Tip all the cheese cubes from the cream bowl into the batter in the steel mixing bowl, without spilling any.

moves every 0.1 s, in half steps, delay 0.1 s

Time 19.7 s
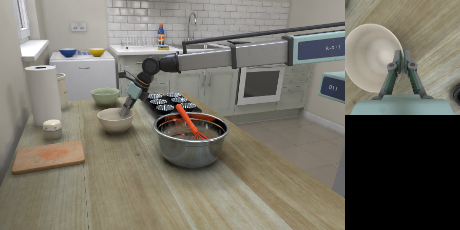C520 R455592510449586504537518591005e509539504

hold
R500502500500500500500
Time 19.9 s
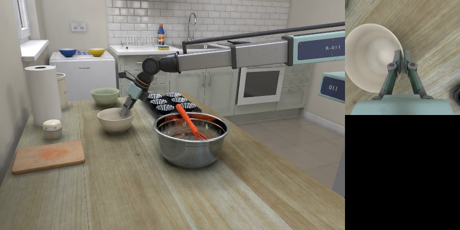C520 R455592510448586504537518591005e509539504

hold
hold
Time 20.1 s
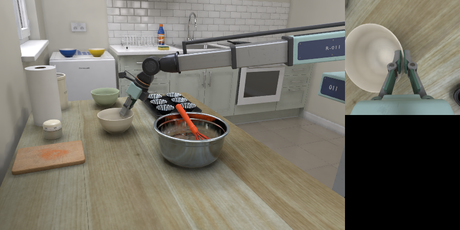C520 R455592510448586504537518591005e509539504

R500502500500500500538
hold
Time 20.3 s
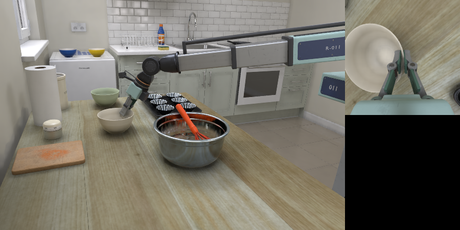C520 R455592510448586504537518591005e509539504

hold
hold
